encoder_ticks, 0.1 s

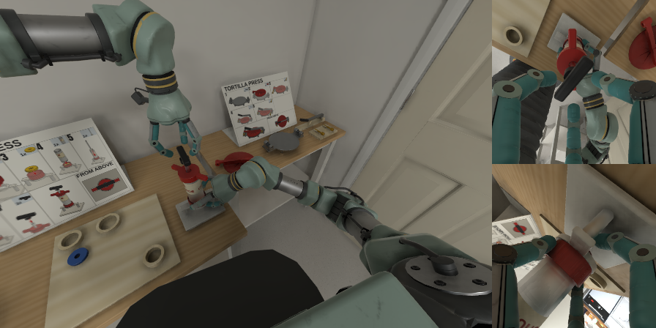R joints 40 33 -50 112 -137 68 33, 502 -11 53, 32 72 -61, -92 8 -38, 61, tips 0 -33 146, 31 18 147, -37 28 148. L joints 119 9 -106 81 -91 103 19, 502 0 285, -1 0 -100, 97 -26 0, 49, tips 0 32 146, 28 -16 147, -28 -16 146. Torso joints 343. Base. Camera 104 -29 574, 68 -25 -69, -35 -94 0
2501,2420,1481,3321,486,2818,2421,61,0,-33,146,31,18,147,-37,28,148,3407,2152,845,2969,1007,3217,2268,49,0,32,146,28,-16,147,-28,-16,146,343,0,0,2048

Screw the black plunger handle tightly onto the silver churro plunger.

2500,2421,1481,3323,484,2818,2421,46,0,-18,140,31,18,147,-19,11,144,3405,2151,849,2969,1003,3218,2689,49,0,32,146,29,-16,146,-28,-16,147,343,0,0,2048
